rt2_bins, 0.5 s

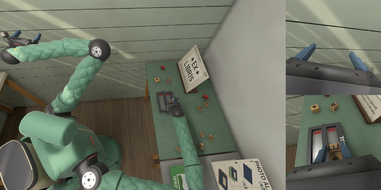R 819 -166 911, 46 58 -67, 83 -56 9, 41. L 240 669 1346, 67 74 -7, 73 -67 -10, 110. Base. Camera 298 -349 1947, 32 33 -89, 76 -65 4

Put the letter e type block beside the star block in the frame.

0 129 126 121 136 143 128 183 128 128 128 128 128 128 0 128 128 128
